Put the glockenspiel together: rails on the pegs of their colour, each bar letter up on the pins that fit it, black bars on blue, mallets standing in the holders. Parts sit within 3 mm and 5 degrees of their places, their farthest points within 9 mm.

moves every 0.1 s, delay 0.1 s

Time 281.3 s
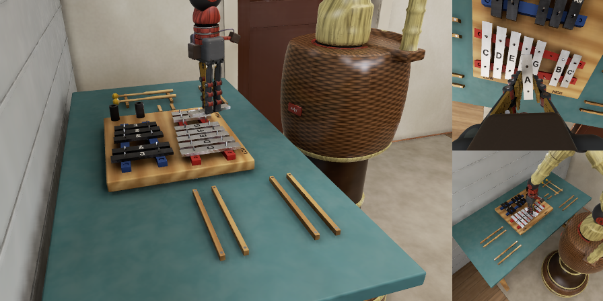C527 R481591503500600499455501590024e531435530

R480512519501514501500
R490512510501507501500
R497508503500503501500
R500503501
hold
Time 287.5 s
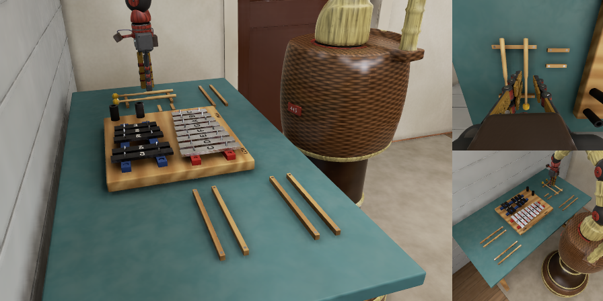C527 R428602585500600500528500404026e500458572

R502500500500500500500
hold
R501499499
hold
hold
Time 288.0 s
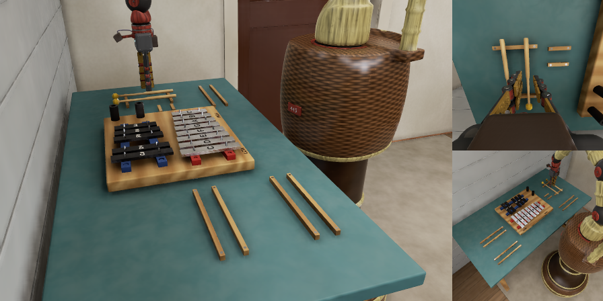C527 R428602585500600500528500404026e500458572

hold
R502498499
hold
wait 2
R504505501
R507512502500500501500
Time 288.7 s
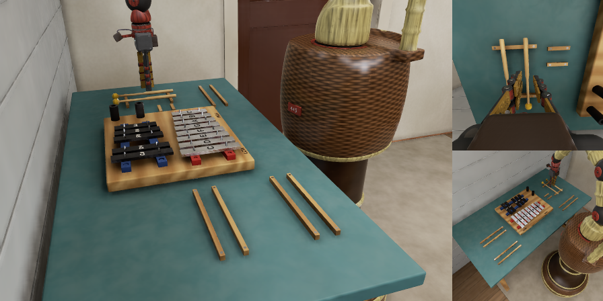C527 R428602584500600500528500404026e500458572

R509520502
R507523502
R504520501
R501513500
R501506500
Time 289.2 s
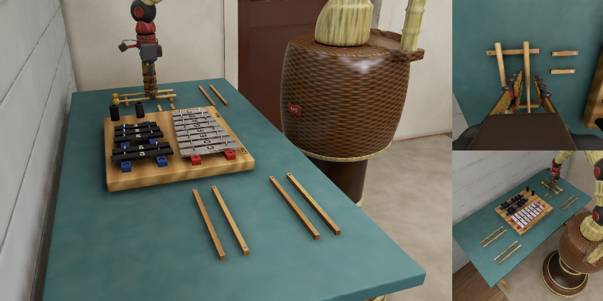C527 R431612585500600500528500404026e497464573

hold
hold
R501498499500500500474
R501499499
hold
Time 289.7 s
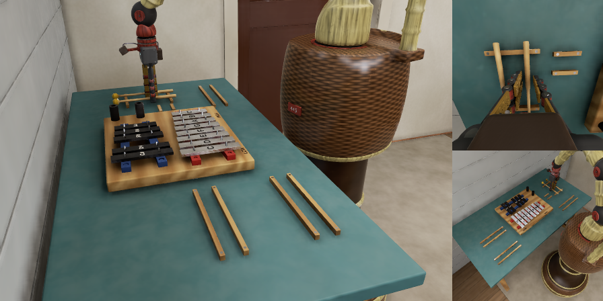C527 R431613585500600500528500404026e497464573

hold
hold
hold
hold
hold
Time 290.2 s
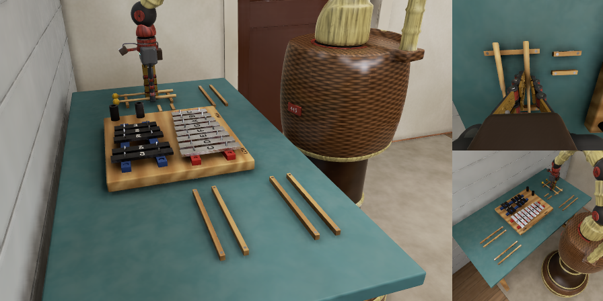C527 R431613585500600500528500404011e497464573

hold
hold
R501492499
R500485498500499501500
R498476494500495502500
R498473488499490502500
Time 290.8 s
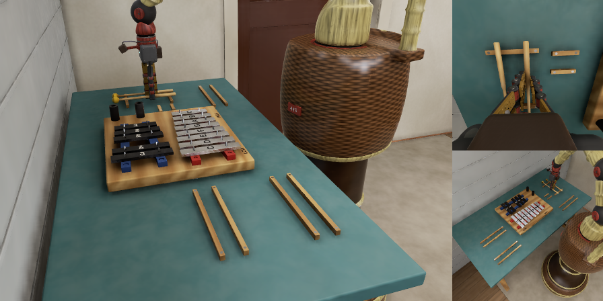C527 R430609585499600500529500404010e499460572

R495473481498484504500
R494477476496481506500
R493479473495480508500
R492479473493480510500
R492480472491481511500
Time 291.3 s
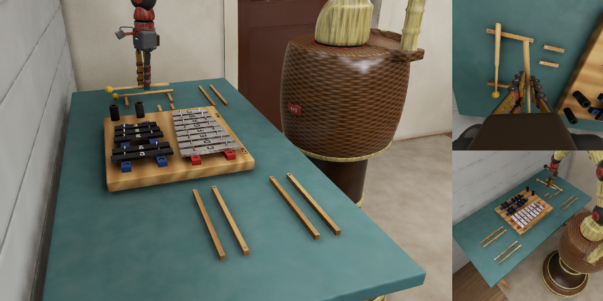C527 R427597574490599493557500418010e505451568

R492481472489482512500
R492481472487483513500
R492481472485484513500
R492481472483486513500
R491481472480487514500
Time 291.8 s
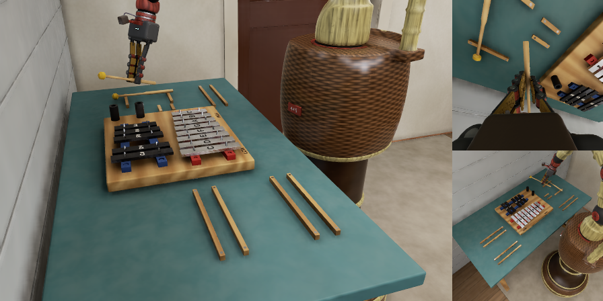C527 R423587559475591468579500439010e511450570

R491481472478488514500
R491481471476489515500
R492482471474490515500
R492483471471491515500
R491483472469493514500
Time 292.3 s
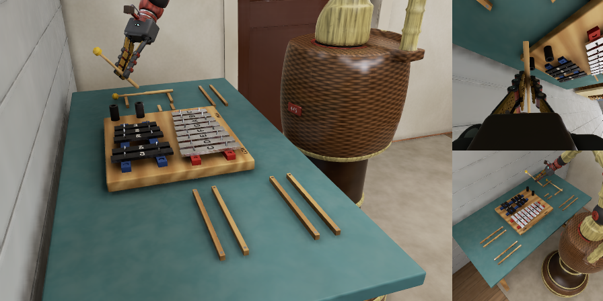C527 R418578544466563430590500457010e510461576

R492486473467494514500
R493492474467495514500
R494499477469497513500
R497506484476499509500
R500509490484500506500
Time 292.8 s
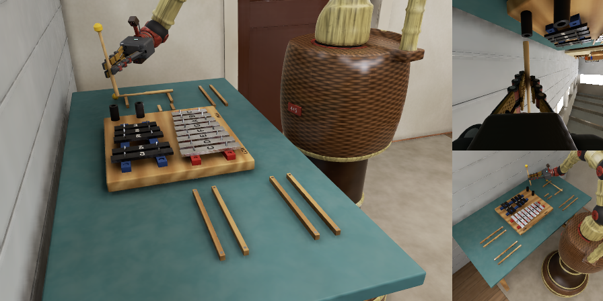C527 R413575531466511407594501466010e498487579

R501506496492500503500
hold
R501499500
hold
hold
